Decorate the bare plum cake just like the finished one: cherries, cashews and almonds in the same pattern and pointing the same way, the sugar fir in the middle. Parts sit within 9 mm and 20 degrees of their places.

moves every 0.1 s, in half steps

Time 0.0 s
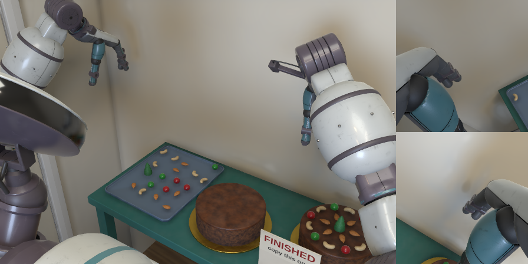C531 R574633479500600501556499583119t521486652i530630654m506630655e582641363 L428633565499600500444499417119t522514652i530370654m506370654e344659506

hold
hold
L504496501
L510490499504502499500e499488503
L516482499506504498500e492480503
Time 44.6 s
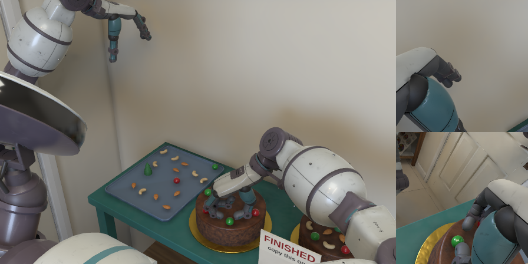C531 R519695466495600500400495506012t524535633i526581635m509554591e582640363 L448610562512598518436521426119t522514652i530370654m506370654e352647511

R447476548500492500500e483484569
R431484564500490500500e475494587
R426494568500490500500m500500501e467502596
R424498568502490499500e464500593
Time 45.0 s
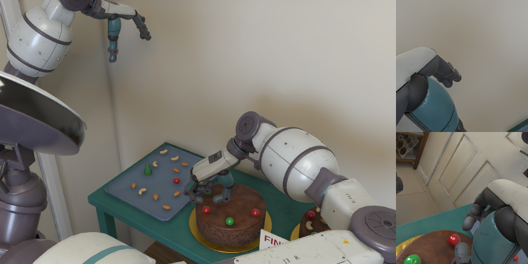C531 R504693479495600499400495498012t524535633i526581635m509554592e577638380 L448610562512598518436521426119t522514652i530370654m506370654e352647511

R425502566502490499500e459506590
R425504566502490499500e455504590
R425510566500490500500e448508590
R423514566500488500500e445508586
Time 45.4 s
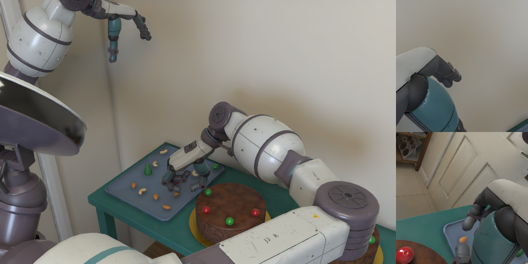C531 R488694494495600499401495490012t524535633i526581635m509554593e567639400 L448610562512598518436521426119t522514652i530370654m506370654e352647511

R425516566502488499500e440510584
R427524563502490499500e438512578
R428530563503490501500e436512573
R433544557503490501500
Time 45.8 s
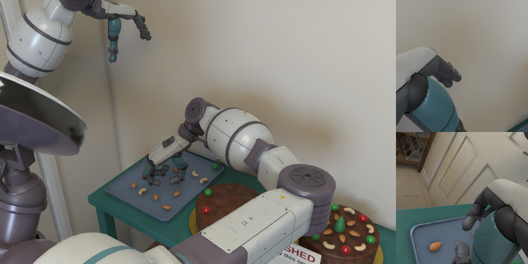C531 R472700507495600499402495482012t524535633i526581635m509554593e553642418 L448610562512598518436521426119t522514652i530370654m506370654e352647511

R442552552502490499500
R460558537502492499500
R477552520502494499500
R494534506e488512508
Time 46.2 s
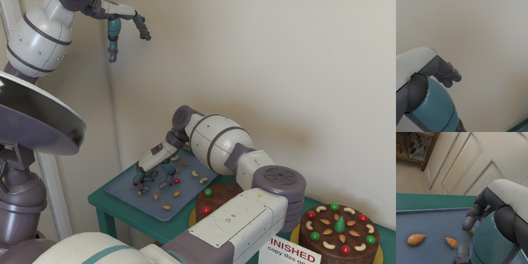C531 R464711514495600498403495476012t524535633i526581635m509554593e542649428 L448610562512598518436521426119t522514652i530370654m506370654e352647511

hold
hold
hold
R501516496
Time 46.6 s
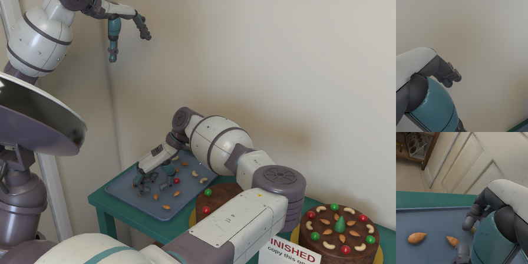C531 R464712514495600499403495476012t524535633i526581635m509554593e542649428 L448610562512598518436521426119t522514652i530370654m506370654e352647511

R501530491
R500528494
R499514498
R500506500
